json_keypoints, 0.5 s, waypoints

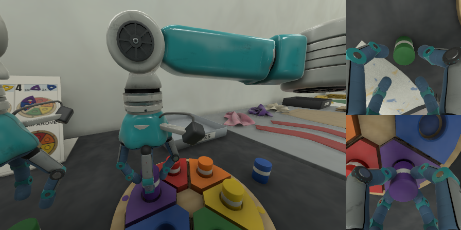R 353 24 73, -2 -2 -100, -11 99 -2, 30, tips 0 -21 122, 22 0 123, 0 22 122, -22 0 122. L 289 193 85, -1 1 -100, 46 -89 -1, 54, tips 0 34 123, 34 0 123, 0 -34 123, -34 0 123. Base. Camera 170 -6 242, 96 -6 -27, -7 -100 0
{"right": {"points": [354.6, 27.1, 193.4, 355.4, -0.3, 73.9, 349.9, 49.1, 72.9], "thumb": [0.0, -21.3, 122.2], "index": [21.6, 0.0, 122.6], "middle": [0.0, 21.7, 122.4], "ring": [-21.6, 0.0, 122.1]}, "left": {"points": [291.0, 192.2, 205.3, 306.6, 160.5, 84.8, 272.2, 226.1, 85.9], "thumb": [0.0, 33.7, 122.9], "index": [33.5, 0.0, 123.0], "middle": [0.0, -33.8, 123.2], "ring": [-33.6, 0.0, 123.3]}, "base": [0.0, 0.0, 0.000]}

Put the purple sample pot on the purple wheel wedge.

{"right": {"points": [354.3, 27.1, 183.1, 354.3, 7.2, 63.5, 350.6, 41.5, 62.8], "thumb": [0.0, -15.4, 119.2], "index": [13.6, -2.0, 119.7], "middle": [1.0, 13.8, 119.5], "ring": [-15.4, -2.0, 119.8]}, "left": {"points": [291.0, 192.2, 205.3, 306.6, 160.5, 84.7, 272.1, 226.2, 85.8], "thumb": [0.0, 33.1, 122.8], "index": [33.6, 0.0, 122.9], "middle": [0.0, -33.9, 123.1], "ring": [-33.7, 0.0, 123.4]}}
